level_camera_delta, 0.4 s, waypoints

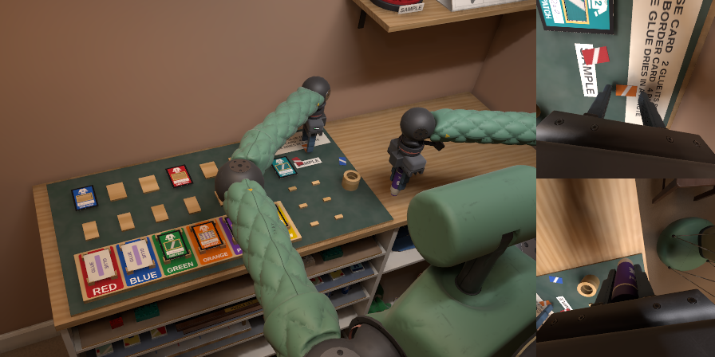R 448 1041 1092, 0 100 0, 39 0 -92, 29. L 211 1129 1345, 0 100 0, -22 0 97, 48. Base. Camera 1163, 5 69 72, 100 -7 0

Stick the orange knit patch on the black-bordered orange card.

R500500500500500500492 L501507503500484500500 B500500500
